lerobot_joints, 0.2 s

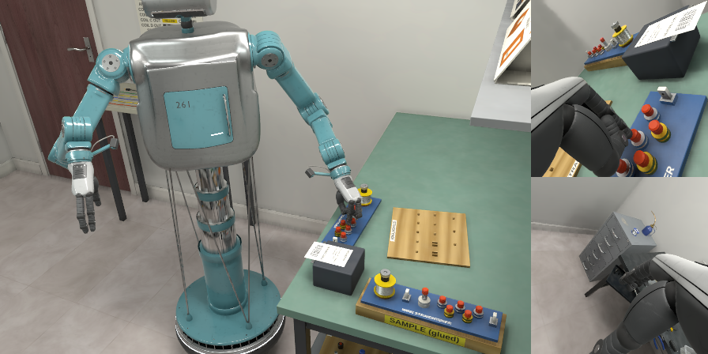R joints 31 35 -15 116 31 -95 26, 492 -283 1081, 0 0 -100, 100 0 0, 96, tips 15 -12 123, 21 106 124, 4 106 125. L joints -21 30 9 110 12 -46 34, 373 421 872, 17 -2 -99, -91 -38 -15, 0, tips 21 -44 80, 18 -48 125, 6 -44 74. Torso joints 430. Base. Camera 1627 84 1778, -87 6 -49, 11 99 -7
{"right_j1.pos": 31.0, "right_j2.pos": 34.8, "right_j3.pos": -14.7, "right_j4.pos": 115.6, "right_j5.pos": 30.6, "right_j6.pos": -94.9, "right_j7.pos": 25.9, "right_grip.pos": 100, "right_thumb_x.pos": 15.0, "right_thumb_y.pos": -12.0, "right_thumb_z.pos": 123.1, "right_index_x.pos": 21.2, "right_index_y.pos": 105.6, "right_index_z.pos": 124.3, "right_middle_x.pos": 4.0, "right_middle_y.pos": 106.3, "right_middle_z.pos": 125.3, "left_j1.pos": -20.5, "left_j2.pos": 29.8, "left_j3.pos": 9.2, "left_j4.pos": 109.6, "left_j5.pos": 11.5, "left_j6.pos": -45.5, "left_j7.pos": 33.9, "left_grip.pos": 0, "left_thumb_x.pos": 21.1, "left_thumb_y.pos": -44.4, "left_thumb_z.pos": 80.4, "left_index_x.pos": 17.6, "left_index_y.pos": -47.8, "left_index_z.pos": 124.6, "left_middle_x.pos": 5.7, "left_middle_y.pos": -43.9, "left_middle_z.pos": 74.2, "t1.pos": 429.8, "forward.pos": 0.0, "left.pos": 0.0, "turn_left.pos": 0.0}

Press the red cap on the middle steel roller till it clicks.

{"right_j1.pos": 31.2, "right_j2.pos": 34.7, "right_j3.pos": -14.9, "right_j4.pos": 115.4, "right_j5.pos": 30.4, "right_j6.pos": -95.0, "right_j7.pos": 25.9, "right_grip.pos": 100, "right_thumb_x.pos": 15.0, "right_thumb_y.pos": -12.0, "right_thumb_z.pos": 123.1, "right_index_x.pos": 21.2, "right_index_y.pos": 105.6, "right_index_z.pos": 124.3, "right_middle_x.pos": 4.0, "right_middle_y.pos": 106.3, "right_middle_z.pos": 125.3, "left_j1.pos": -20.6, "left_j2.pos": 29.1, "left_j3.pos": 8.7, "left_j4.pos": 107.7, "left_j5.pos": 11.0, "left_j6.pos": -43.6, "left_j7.pos": 33.6, "left_grip.pos": 0, "left_thumb_x.pos": 21.8, "left_thumb_y.pos": -44.3, "left_thumb_z.pos": 80.8, "left_index_x.pos": 17.2, "left_index_y.pos": -49.0, "left_index_z.pos": 124.5, "left_middle_x.pos": 5.7, "left_middle_y.pos": -43.9, "left_middle_z.pos": 74.1, "t1.pos": 429.7, "forward.pos": 0.0, "left.pos": 0.1, "turn_left.pos": 0.0}
